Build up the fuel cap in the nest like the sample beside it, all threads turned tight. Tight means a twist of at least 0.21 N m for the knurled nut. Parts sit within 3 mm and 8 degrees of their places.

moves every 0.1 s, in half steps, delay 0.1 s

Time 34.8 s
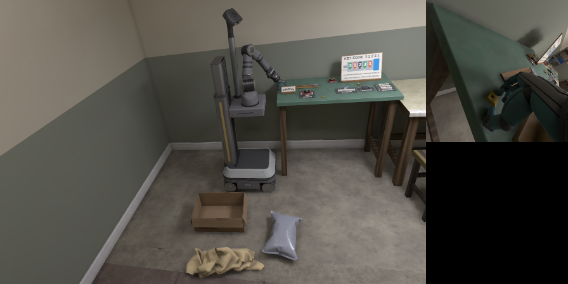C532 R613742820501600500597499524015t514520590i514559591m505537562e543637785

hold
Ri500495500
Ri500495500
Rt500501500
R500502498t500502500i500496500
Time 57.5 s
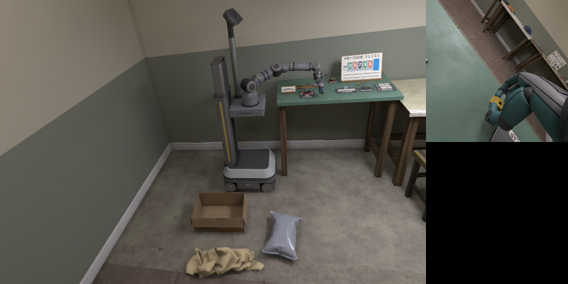C532 R676736753500600500498500400005t515526590i516551591m506538553e596685787

R500522498
R500518498
R498512499
Rt500504499i500496499
Rt500501500i500499500
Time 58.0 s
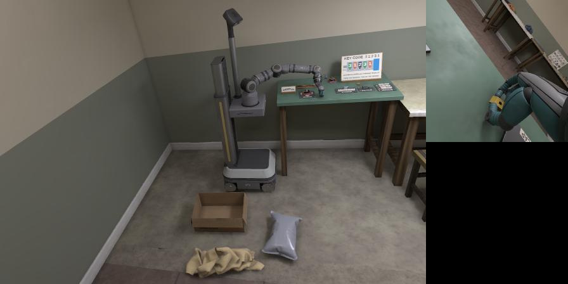C532 R676742753500600500498500400005t515526590i516551591m506538553e596686787

Rt500499500i500501500
Rt500499500
Rt500498500i500502500
Rt500497500i500503500
Rt499494500i499507500m500500501
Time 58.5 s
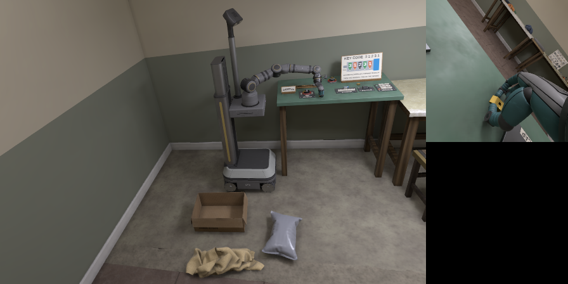C532 R676742753500600500498500400007t515525591i515552591m506538553e596686787

Ri499508500m500499505
Rt499497500m500498506
Ri499504500m500499506
Rm500500505
Ri499501500
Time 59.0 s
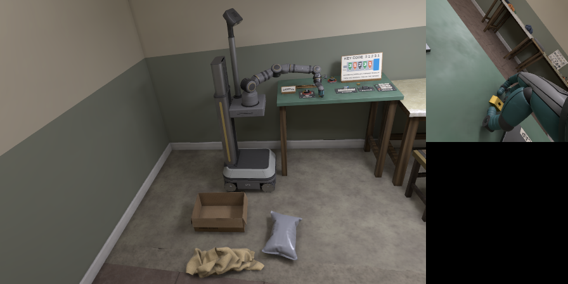C532 R676742753500600500498500400016t514519591i514560591m506536559e596686787

hold
hold
R500484498i500499500
R500466500
R498444500500502500500
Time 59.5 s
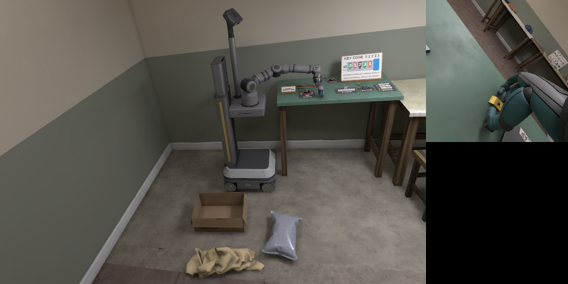C532 R676742753500600500498500400017t514519591i514561591m506537562e596686787

R496436501500504500500i500499500
R494442501500506500500
R495460503500506500500
R493478504500508500500
R493490506500510500500
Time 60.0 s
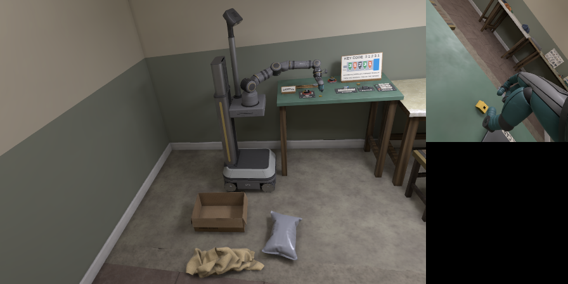C532 R675731754500600500495500400016t514519591i514560591m506537562e595682786

R493508504
R496524501
R498524500
hold
hold
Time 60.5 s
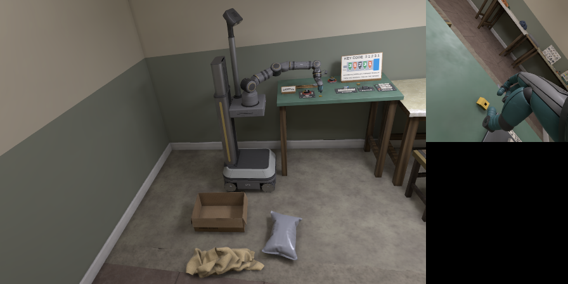C532 R674733755500600500490500400016t514519591i514559591m506537562e595683787

R500500498
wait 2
R505514495
R510528491500498500500
R512538489
R508538492
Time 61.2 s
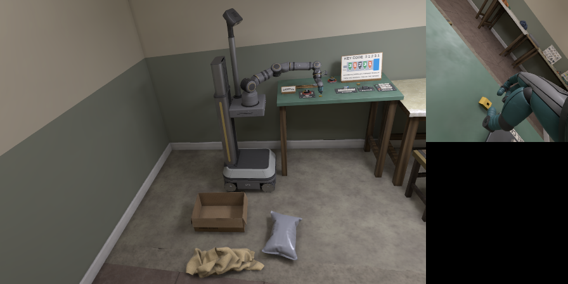C532 R675735754500600499491499400016t514519591i514559591m506537562e596685786

R503534495502498500500
R501530496
R500520498
R500510498500500500500
hold
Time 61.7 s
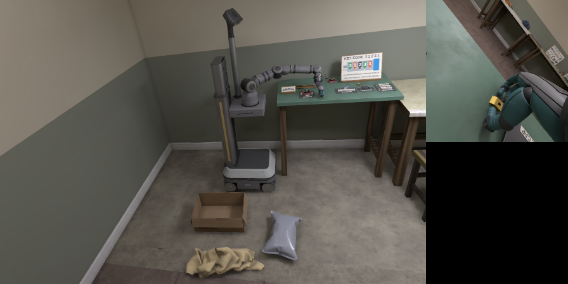C532 R676742753500600500492500400016t514519591i514559591m506537562e597688785

Rt500503500i500498501
Rt500505500i500496501
hold
Ri501495500
Ri501495500
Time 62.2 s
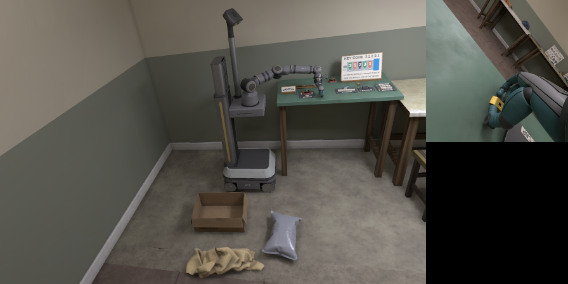C532 R676742753500600500492500400010t514523591i514556591m506537562e597688785

Rt501502500
Ri500496501
Rt500503500i500496501
Rt500499500i499500500
Rt500501499i500499499
